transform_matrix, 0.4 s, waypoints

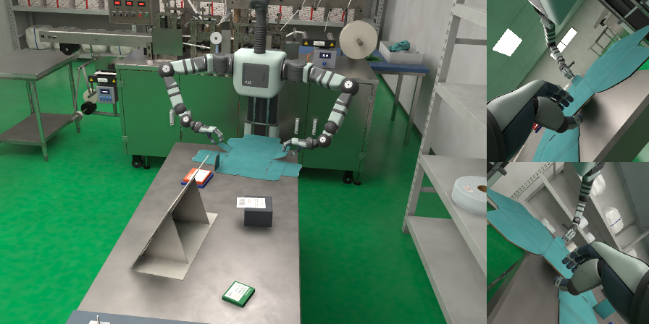R 284 -153 846, 0 53 -85, 1 85 53, 28, tips 13 20 104, 18 61 105, 3 61 105, -10 61 102. L 290 233 846, -1 -55 -84, 2 84 -55, 28, tips 13 -20 104, 18 -61 105, 3 -61 105, -10 -62 102. Base. Camera 2410 544 1814, -87 -23 -44, -27 96 3
right matrix: -1.000 0.007 -0.005 0.284 0.003 0.847 0.531 -0.153 0.007 0.531 -0.847 0.846; gripper: 0.028; thumb: 0.013 0.020 0.104; index: 0.018 0.061 0.105; middle: 0.003 0.061 0.105; ring: -0.010 0.061 0.102
left matrix: -1.000 0.020 -0.010 0.290 0.022 0.837 -0.546 0.233 -0.003 -0.546 -0.838 0.846; gripper: 0.028; thumb: 0.013 -0.020 0.104; index: 0.018 -0.061 0.105; middle: 0.003 -0.061 0.105; ring: -0.010 -0.062 0.102
base: 0.000 0.000 0.000

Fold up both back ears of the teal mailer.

right matrix: -1.000 0.007 -0.003 0.283 0.005 0.839 0.544 -0.134 0.007 0.544 -0.839 0.822; gripper: 0.031; thumb: 0.012 0.018 0.105
left matrix: -1.000 0.022 -0.013 0.289 0.026 0.827 -0.562 0.214 -0.002 -0.562 -0.827 0.822; gripper: 0.031; thumb: 0.013 -0.019 0.104; index: 0.018 -0.062 0.105; middle: 0.004 -0.061 0.105
